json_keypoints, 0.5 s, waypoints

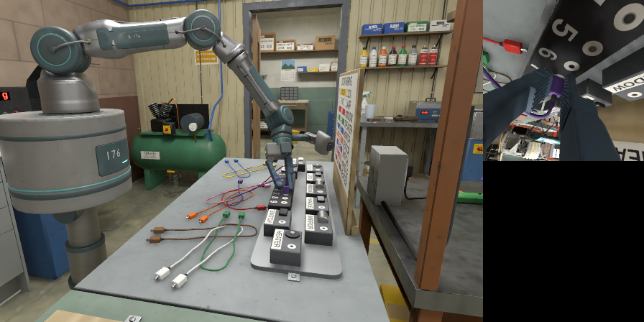R 680 124 924, 18 -58 -80, 96 29 0, 15. Base. Camera 735 -749 1237, -22 94 -25, 97 22 -2
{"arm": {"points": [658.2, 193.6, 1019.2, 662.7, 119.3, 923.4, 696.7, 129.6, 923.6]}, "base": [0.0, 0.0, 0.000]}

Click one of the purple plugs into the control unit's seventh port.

{"arm": {"points": [658.9, 192.8, 1019.1, 669.7, 120.8, 923.2, 688.9, 126.5, 923.2]}, "base": [0.1, 0.0, 0.000]}
